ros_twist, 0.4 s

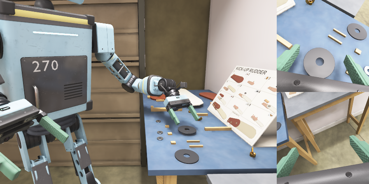R 450 -220 165, 74 35 -58, 43 -90 1, 110. L 493 347 56, 71 -35 -61, -43 -90 0, 96. Base. Camera 789 -320 348, -64 74 -23, 76 65 -2

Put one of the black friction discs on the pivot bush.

right_twist: {linear: {x: 0.000, y: 0.000, z: 0.000}, angular: {x: 0.00, y: 0.00, z: 0.00}}
right_gripper: {position: 0.110}
left_twist: {linear: {x: 0.004, y: -0.004, z: -0.074}, angular: {x: 0.00, y: 0.00, z: 0.00}}
left_gripper: {position: 0.096}
cmd_vel: {linear: {x: 0.000, y: 0.000}, angular: {z: 0.000}}
